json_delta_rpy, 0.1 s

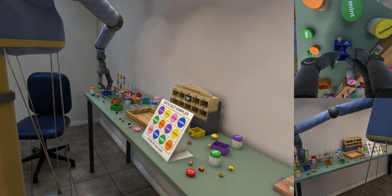R 782 187 65, -2 -22 -97, 99 -15 1, 14, tips 0 -19 176, 15 17 177, -15 18 178. Base. Camera -453 -1041 442, 81 53 -26, 55 -83 4

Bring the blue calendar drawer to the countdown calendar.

{"arm": {"position": {"x": 0.0, "y": 0.4, "z": -0.3}, "rotation": {"roll": 0.2, "pitch": 0.1, "yaw": -0.1}}}
